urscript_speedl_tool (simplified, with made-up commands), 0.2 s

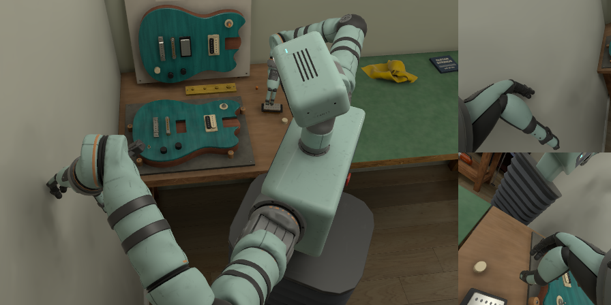R 180 1107 1200, -1 100 0, -32 0 -95, 33, tips 13 16 104, 17 62 105, 4 62 105. L -257 679 457, 0 100 0, 92 0 -39, 81, tips 13 10 103, 18 -89 104, 4 -90 105. Base. Camera 1223, 1 76 65, 100 -2 0

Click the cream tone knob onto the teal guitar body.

right: speedl(in_tool([0.170, -0.081, 0.077, 0.02, -0.03, 0.20]), a=5)
right: rq_move(148)
right: set_thumb([0.000, 0.000, 0.000])
right: set_index([0.000, 0.000, 0.000])
right: set_middle([0.000, 0.000, 0.000])
left: speedl(in_tool([-0.001, 0.002, 0.000, 0.00, 0.00, 0.00]), a=5)
left: rq_move(0)
left: set_thumb([0.000, 0.000, 0.000])
left: set_index([0.000, 0.000, 0.000])
left: set_middle([0.000, 0.000, 0.000])
set_base([0.000, 0.000, 0.00])
